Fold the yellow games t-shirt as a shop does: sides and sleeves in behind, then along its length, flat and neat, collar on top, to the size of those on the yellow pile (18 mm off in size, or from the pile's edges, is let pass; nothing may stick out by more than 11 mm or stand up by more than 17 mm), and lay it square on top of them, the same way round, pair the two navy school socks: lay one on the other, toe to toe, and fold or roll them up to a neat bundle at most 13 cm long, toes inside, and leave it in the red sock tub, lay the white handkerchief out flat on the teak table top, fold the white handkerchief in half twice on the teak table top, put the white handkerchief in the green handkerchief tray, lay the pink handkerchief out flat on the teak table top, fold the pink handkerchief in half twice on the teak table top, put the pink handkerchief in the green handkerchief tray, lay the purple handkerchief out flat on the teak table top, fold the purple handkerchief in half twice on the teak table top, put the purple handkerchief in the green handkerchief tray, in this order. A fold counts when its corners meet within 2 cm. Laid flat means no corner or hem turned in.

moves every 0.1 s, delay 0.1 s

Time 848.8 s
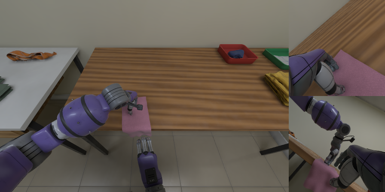C552 R497623279485560578484420558036t515521625i521572626m504573626r487573622e582598230 L484623327499600493479493402048t515485624i520423625m505422625r487420621e417585266 E500552

R505499496498496502500t500494500i500505500m500505500r500505500 L502503506i500496500
R503499498499497502500 Li500496500m500498500
Li500495500
R500500500
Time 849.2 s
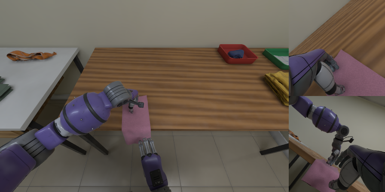C552 R498623277478562575483422560049t514515625i521578626m504579626r487579622e587595231 L485623329499600493479493402048t515485624i521423625m504422625r487420621e418585267 E500552

Li501495500
hold
Li501495500m500498501
hold
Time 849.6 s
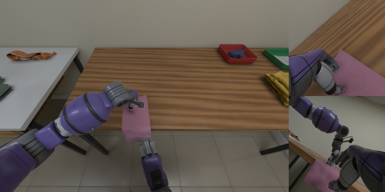C552 R498622277478562576483421559050t514514625i521579626m504579626r487580622e587595231 L485623329499600494479494402049t515485624i521421625m504421625r487420621e418585267 E500552

hold
hold
Li500497501
hold
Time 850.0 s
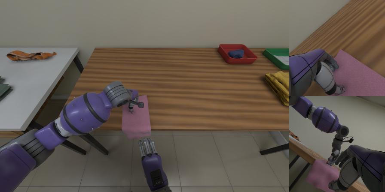C552 R498622277478562576483421559050t514514625i521579626m504579626r487580622e587595231 L485623329499600494479494402050t515485624i521420625m504421625r487420621e418585267 E500552

Li500498501
Li500498500
hold
L500503501499500501500
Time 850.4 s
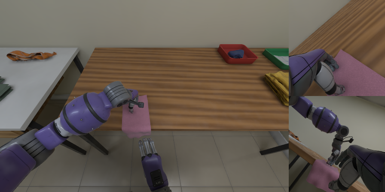C552 R498622277478562576483421559050t514514625i521579626m504579626r487580622e587595231 L485622329499600494479494402050t515485624i521420626m504420626r487420621e418585267 E500552

L500502504
L501502507i500498500
L501502509499501501500
L502502510
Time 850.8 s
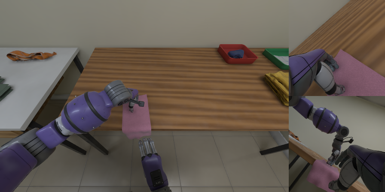C552 R498622277478562576483421559050t514514625i521579626m504579626r487580622e587595231 L485622331498600494479493402050t515485624i521420626m504421625r487420621e419585268 E500552

L502502511499502500500
L502502512i500498500
L502502512499502500500
L503502512
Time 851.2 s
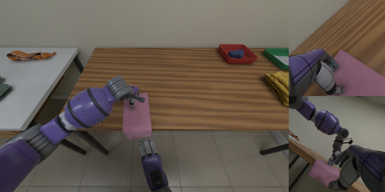C552 R498622277478562576483421559050t514514625i521579626m504579626r487580622e587595231 L486622335498600493477493403050t515485624i521420625m504421625r487420621e421584271 E500552

L502502513499502500500e504494509
L502502513i500499500m500498500
L502503512500502500500
L503502511500502500500
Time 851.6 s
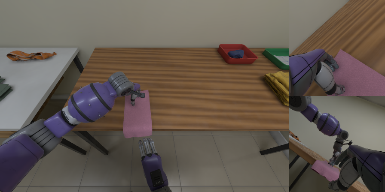C552 R498623277478562576483421559050t514514625i521579626m504579626r487580622e587595231 L487623340498600493475492404050t515485624i521420625m504421625r487420621e423582274 E500552

L502502510
L501502510499501501500
L501502508
L501502505500501500500
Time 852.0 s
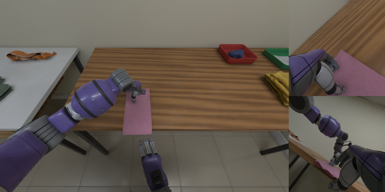C552 R498623277478562576483421559050t514514625i521579626m504579626r487580622e587595231 L488623345497600493473493404049t515485624i521421625m504421625r487420621e425581276 E500552

hold
L500502501i500497501
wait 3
Lm500500501
L500502502m500501500
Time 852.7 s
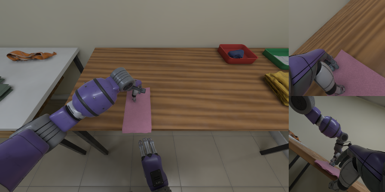C552 R498623277478562576483421559050t514514625i521579626m504579626r487580622e587595231 L488623346498600494472493404050t515485624i521421626m504420625r487420621e426581277 E500552

R501500500 L500502505499501500500
L500502508i500497500
R501500499500499500500 L500502510499500500500i500496500
L500502508
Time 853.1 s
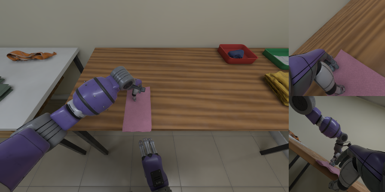C552 R499622277478562576483421559050t514514625i521579626m504579626r487580622e587595231 L489623348498600493471493405049t515485624i521421626m504421625r487420621e426580278 E500552

R501501500 L500502505
R502501501 L499499502i500497500
R502500501500499500500 L499494500500500500500
R502500500 L499490499501501500500
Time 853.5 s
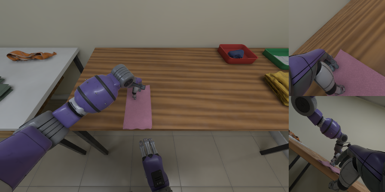C552 R499623276477562575482421559050t514514625i521579626m504579626r487580622e588595231 L488622350498600493471493405050t515485624i521419626m504421625r487420621e427579279 E500552

R503500500 L499489497502501499500i500502500
R503500500500499500500 L498490495503501499500
R502500501 L496491494504501499500i500503500
R503500501500499500500 L495491489507502497500
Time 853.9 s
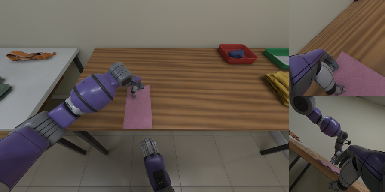C552 R500623277476562575482421559050t514514625i521579626m504579626r487580622e590594231 L488618349499600496470496405050t515485624i521419626m504421625r487420621e425579278 E500552

R504500501 L493492484511503495500
R504500501500498500500 L490492476513503495500
R504500502501497500500 L488492469513503495500
R505501504501496500500 L487493463513504494500e463502460
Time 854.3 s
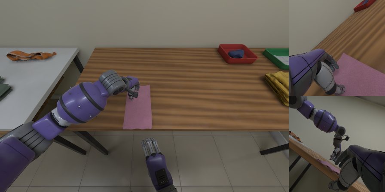C552 R501623277475562575480421559050t514514625i521579626m504579626r487580622e592592232 L485614343504599511467511406050t515485624i521421626m504421625r487420621e415582269 E500552

R506502507501496500500 L485493459514504494500
R506503509501496501500 L484494456515504494500
R507503510501496501500 L485496455515504494500
R507503512502496501500 L488498456515504494500
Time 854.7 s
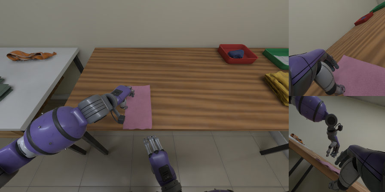C552 R504623280470561574478420556050t514514625i521579626m504579626r487580622e595589234 L479611327514594531464534413050t515485624i521421626m504421625r487420621e400582250 E500552

R507504513502496500500 L490499459515503493500
R506505513501496500500e506493512 L493502462515503493500
R504504513501496501500 L495506465514503493500
R504504513501496501500 L497510465513503493500e514505432
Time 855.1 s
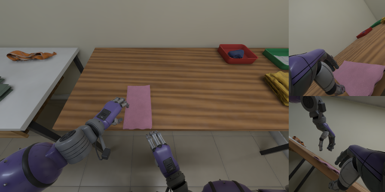C552 R506625285465559573475419553050t514514625i521579626m504579626r487580622e598586238 L475609310524583550464555425050t515485624i521421626m504421625r487420621e392580225 E500552

R503504512501496500500 L498512468513503493500
R501503510501497500500 L499513475512503494500
R501503509501497500500 L498517481510502495500
R500502508 L497520486508501496500
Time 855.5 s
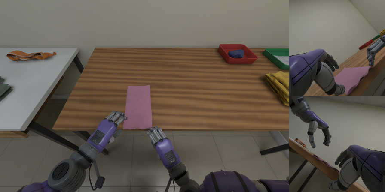C552 R507626290461557572472418550050t514514625i521579626m504579626r487580622e600584242 L475612297535569563467572439050t515485624i521421626m504421625r487420621e406585194 E500552

R499502509501499501500 L498521492506501497500
R497502509500499501500 L500519498505501497500e537509496
R496502508 L502520502504500497500e520508504
R497502507 L503518503503500498500e512507507
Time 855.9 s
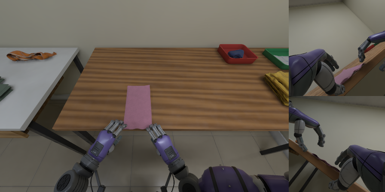C552 R506627294458556571472417549050t514514625i521579626m504579626r487580622e599584244 L474620294540560569470580448050t515485624i521421626m504421625r487420621e436591180 E500552

R498502508 L503514503502500499500e508506507
R497501508 L503510505501500499500e503506507
R497501507 L504507507e498506509
R497501506 L504505508e495505510
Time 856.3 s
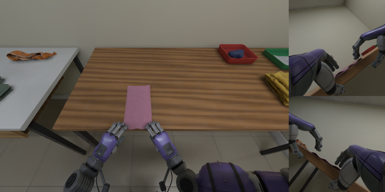C552 R505628297458556571472417549050t514514625i521579626m504579626r487580622e598585245 L476626295541557571472582451050t515485624i521421626m504421625r487420621e440594183 E500552

R497501505 L503504509e495504510
R498501504 L502503507e496503508
L501501504e498502504
Le499501501
